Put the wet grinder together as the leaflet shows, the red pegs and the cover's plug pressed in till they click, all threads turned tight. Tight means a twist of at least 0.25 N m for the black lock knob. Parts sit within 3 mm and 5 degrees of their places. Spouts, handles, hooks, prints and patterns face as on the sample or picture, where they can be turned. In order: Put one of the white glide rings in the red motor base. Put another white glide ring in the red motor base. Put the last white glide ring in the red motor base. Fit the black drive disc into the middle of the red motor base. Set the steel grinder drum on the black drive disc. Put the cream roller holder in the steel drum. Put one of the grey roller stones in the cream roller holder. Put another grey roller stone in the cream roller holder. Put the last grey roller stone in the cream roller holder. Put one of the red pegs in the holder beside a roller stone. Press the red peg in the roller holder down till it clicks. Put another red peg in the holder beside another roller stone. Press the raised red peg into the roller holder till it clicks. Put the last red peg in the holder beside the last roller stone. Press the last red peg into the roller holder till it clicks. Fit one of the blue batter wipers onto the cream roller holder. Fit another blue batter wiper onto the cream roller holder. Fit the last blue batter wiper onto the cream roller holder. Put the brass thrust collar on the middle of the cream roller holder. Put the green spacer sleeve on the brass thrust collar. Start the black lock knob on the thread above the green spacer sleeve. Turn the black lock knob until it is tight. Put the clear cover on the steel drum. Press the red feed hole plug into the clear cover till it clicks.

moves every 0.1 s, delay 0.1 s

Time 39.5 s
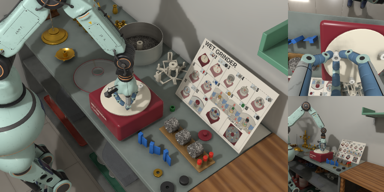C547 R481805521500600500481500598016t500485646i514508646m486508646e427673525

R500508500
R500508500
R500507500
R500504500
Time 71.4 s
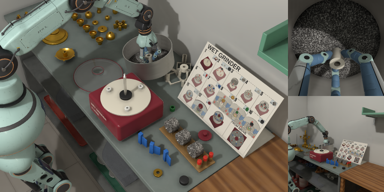C547 R505819610513599495401513511023t500483645i518511646m482509646e436709572

R500484502502500506500
R500483503503500506500
R500483502502500505500
R500485502501500504500
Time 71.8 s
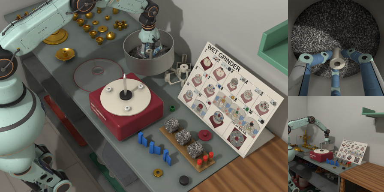C547 R505814611503600499401504511023t500483645i518510646m482509646e437710570

R499489501501500503500
hold
hold
R497486494
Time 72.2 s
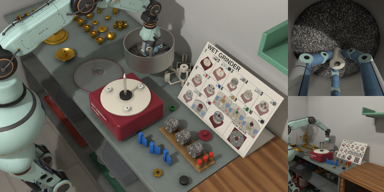C547 R505812612500600500401500511023t500483645i518510646m482508646e438711570

R495477488500502500500
R493468481500504500500
R491463477500504500500
R491460475500504500500
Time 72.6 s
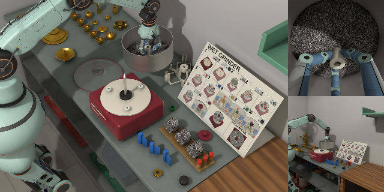C547 R503804606500600500401500515023t500483645i518510646m482508646e436703567

R490460475500504500500
R490460475500505500500
R490459475500505501500
R491459475500504501500
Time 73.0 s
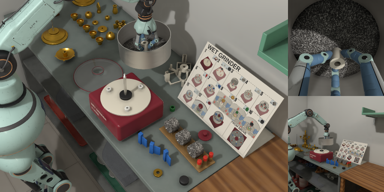C547 R499789595501600500402501522023t500483645i518510646m481508646e430688559

R491460476499504500500
R490460475499505500500
R489462474500505501500
R489465470500505501500
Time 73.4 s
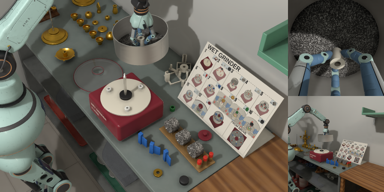C547 R495774585500600500404500529023t500483645i518510646m481508646e423677552

R489469468500504500500
R487474464499505500500
R485480462499505500500
R485486461500505501500
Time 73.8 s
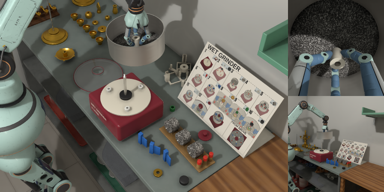C547 R490764570500600500407500536023t500483645i518510646m481508646e415667543

R485491460500505501500
R486495460500504500500
R486497460499504500500
R486499462499505500500
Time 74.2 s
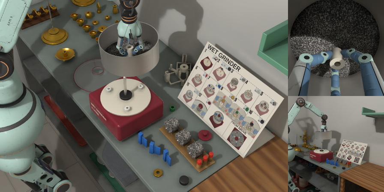C547 R484762553500600501409500542023t500483645i518510646m481508646e408661536

R487502466500505500500
R492506479500503500500
R496508491499502501500
R499504499
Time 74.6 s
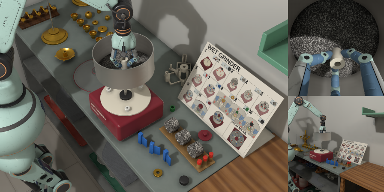C547 R480766540500600500412500547023t500483645i518510646m481508646e404659531

hold
R499494500
hold
hold
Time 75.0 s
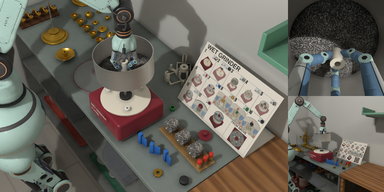C547 R479768540499600500412500548023t500483645i518510646m481508646e405659531

hold
R500497501503500502500
R499500502505500503500
R499503502504500503500
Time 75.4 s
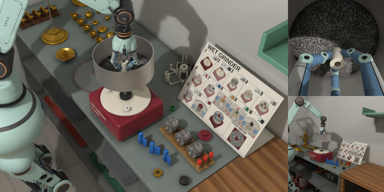C547 R480769541498600502412497548023t500483645i518510646m481508646e406660531

R499504501502500502500
R499504500
R499504500
R499505500
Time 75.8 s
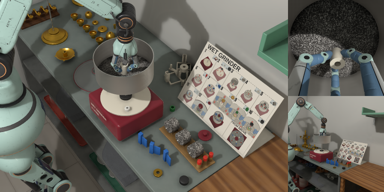C547 R479773541495600505412493548023t500483645i518510646m481508646e409661531

R500506500
R500511500
R499517500
R499521500
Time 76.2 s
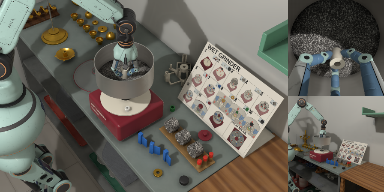C547 R479780541495600505412493548023t500483645i518510646m481508646e412663531

R500521500
R500522499
R500522499
R500520500
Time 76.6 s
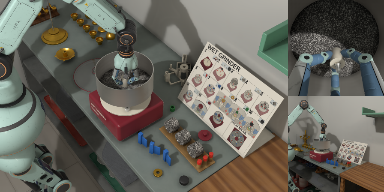C547 R479792541495600505412493548023t500483645i518510646m481508646e419667532

R500515500
R500509500
R500504500
R500500500
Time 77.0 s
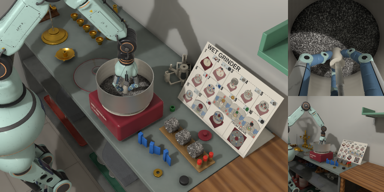C547 R479800541495600505412493548023t500483645i518510646m481508646e424672533

hold
hold
R500500500t500520489i473484482m528486482
Rt500501500i499500500m501500500
Rt500498500i501501500m498501500
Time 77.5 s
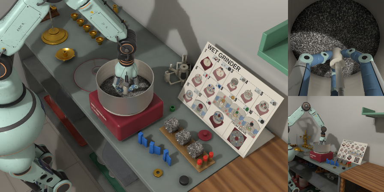C547 R479801541495600505412493548023t500483644i518510646m481508646e425672533

R499500500500500501500t500496500i503501500m497501500
R499500500t500491500i507503500m493505500
Rt500488501i507504500m493506500
Rt500492501i505503500m495505500
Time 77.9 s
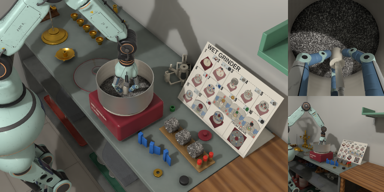C547 R479801541495600505412493548033t500477645i522512646m477510646e425672533

Rm499503500
R500495500
R500486500
R500478500
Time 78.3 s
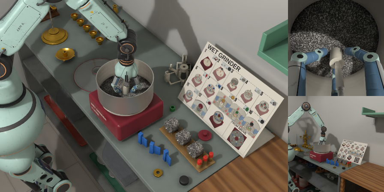C547 R479800541495600505412493548046t500469646i527515647m473515647e424672533

R499474500
R500472500
R500472500
R500471501500502500500
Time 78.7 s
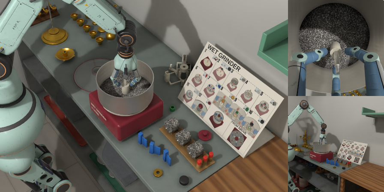C547 R479789541495600505412493548046t500469646i527515647m473516647e418667532

R501469504500505499500
R506473516500508498500
R512481533500512498500
R516488543501514498500
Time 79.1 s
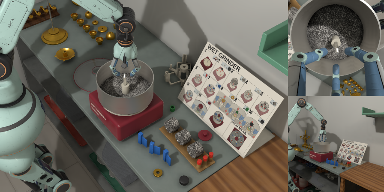C547 R480777544497600505416495554046t500469646i527515647m473516647e412663532

R517490544501513498500
R514492536501510498500
R508495525501507499500
R505497514501505499500
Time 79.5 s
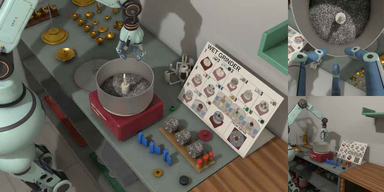C547 R487772562501600506427497568046t500469646i527515647m473516647e413665538

R502498506
R501499501500500500500
hold
hold
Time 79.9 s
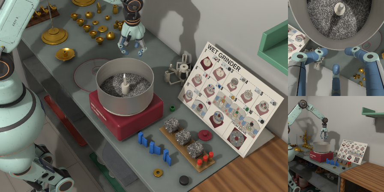C547 R488771566502600506430497572046t500469646i527515647m473516647e414666540

B500499500
B500495500
B501489501
B502483501
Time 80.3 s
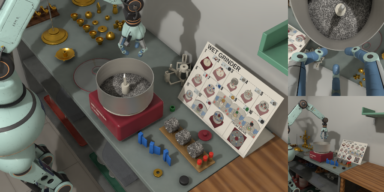C547 R489771565502600506430497571046t500469646i527515647m473516647e415666539

B502478501
B502474501
B502470501
B502467501
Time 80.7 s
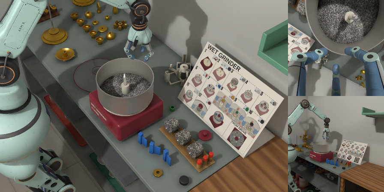C547 R496771558502600506430497571046t500469646i527515647m473516647e420666532

B502466501
B503465502
B503465502
B503465501
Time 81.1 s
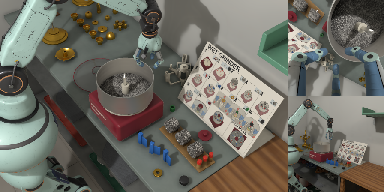C547 R506771546502600506429497571046t500469646i527515647m473516647e430666521

B502467501
B502471501
B502474501
B502479501
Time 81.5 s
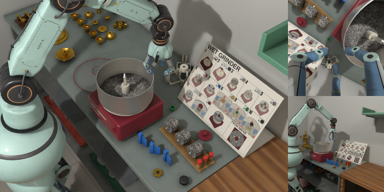C547 R515771536502600506429497571046t500469646i527515647m473516647e440666510

B501484501
R499500501 B501489501
B500494500
hold
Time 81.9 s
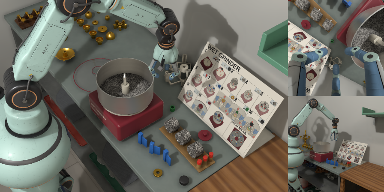C547 R519771531502600506429497570046t500469646i527515647m473516647e445666505

hold
hold
hold
hold
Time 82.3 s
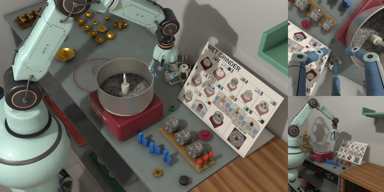C547 R519771531502600506429497570046t500469646i527515647m473516647e445666504

R503504507500502500500
R505509515501505499500
R509516525501509498500
R512520532501512498500
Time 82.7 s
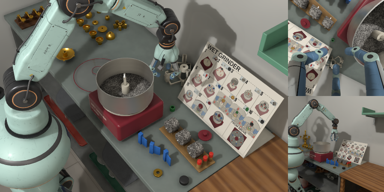C547 R521774536503600507433497574046t500469646i527515647m473516647e446667506

R514523538502514498500
R515524540502514498500
R515524541502514497500
R515524541502514497500
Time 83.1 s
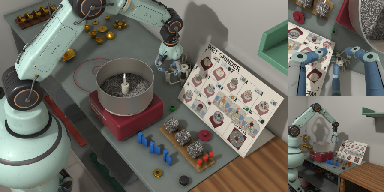C547 R527784552507599508449497586046t500469646i527515647m473516647e453675514

R515524541503515497500
R514524540503515498500
R514524540503514498500
R515525541503514497500
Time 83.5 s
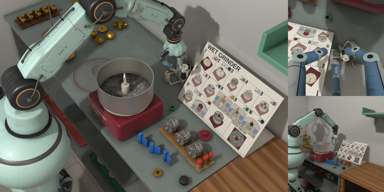C547 R534795570512599508470495595046t500469646i527515647m473516647e460687524

R515525541503514497500
R515524540503514497500
R516524540503514497500
R515524540504514498500
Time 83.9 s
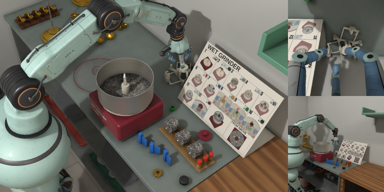C547 R540806588517598509491493599046t500469646i527515647m473516647e465704535

R514522536504513498500
R512520532503511498500
R508517520502507498500
R503514509
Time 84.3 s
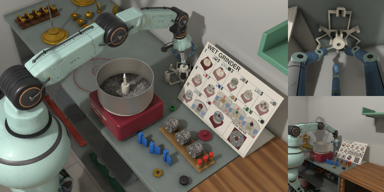C547 R546815603521597509508489599046t500469646i527515647m473516647e467727544

R502507503501501499500
hold
hold
hold
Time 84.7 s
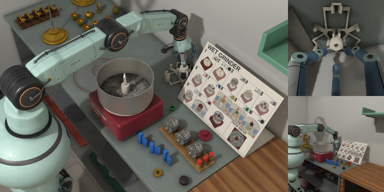C547 R547818604522597510510488599046t500469646i527515647m473516647e467734545

R499507500
R499514500
R499518500
R499519500
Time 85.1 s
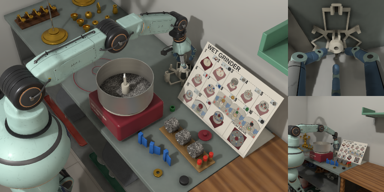C547 R546822604522597510510488599046t500469646i527515647m473516647e468736545

R499517500
R500513500
R500511500
R500510500
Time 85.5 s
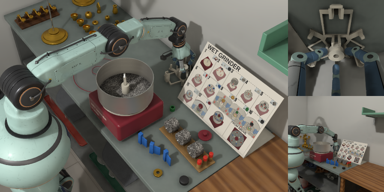C547 R546829604522597510510488599046t500469646i527515647m473516647e468741545

R500506500
hold
hold
R500500500t500504500i496498500m504497500
hold
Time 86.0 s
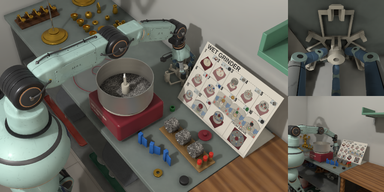C547 R546831604522597510510488599046t500469646i527515647m473516647e468743545

Ri496498500m504497500
Rt500504501i496498500m501500500
Rt500501501i499500500
Rt500506498i490494496m511494496
Rt500514493i481489490m521488490
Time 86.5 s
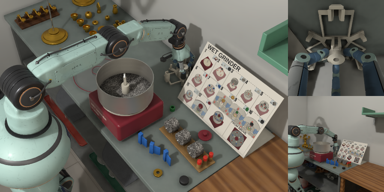C547 R546831604522597510510488599038t500474647i524514647m476514647e468743545

Rt500514493i481489490
Rt500514494i481489491
Ri481489491m520489490
Rt500514494i480489490
Rt500515494
Rt500515493i479488489m521488489
R499499500t500516493m522488488
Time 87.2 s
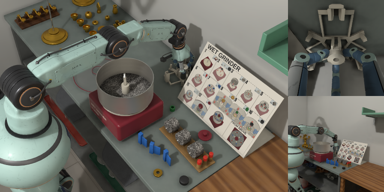C547 R546831604522597510510488599035t500475646i522513646m478512646e468743545

R496493501i478488489
R492485502t500517493i477487488m523488488
R484476503t500517492
R479470504t500518492i475486487m524487487
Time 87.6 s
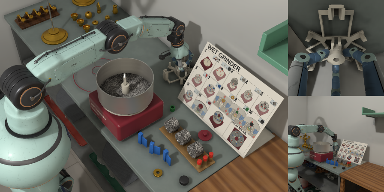C547 R543827605522597510510488599034t500475646i523513646m478512646e467737546

R481462501499501500500t500519491i474486486m525486486
R484458495499502500500
R484455488500503501500
R482456481500503501500
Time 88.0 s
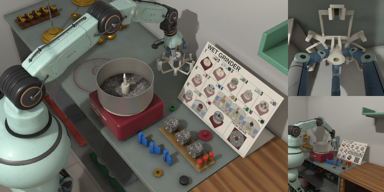C547 R535810604523597509512488599034t500475646i522513646m478512646e462716545

R481457478500503500500
R481457478499504500500
R481456478499504501500
R480456478500503501500
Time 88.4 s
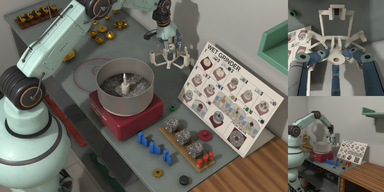C547 R527791595524597508517488598034t500475645i522513646m478512646e455694538

R481457479500503501500
R481456478499504501500
R480457477499504501500i474485485m525488486
R479459476499504500500
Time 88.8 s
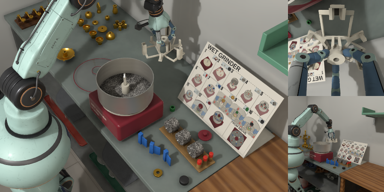C547 R518772586523597507522488597034t500475645i522513646m478512646e445677529

R476463473500504500500
R473468470500504501500
R470478466499504501500
R468487463499505501500
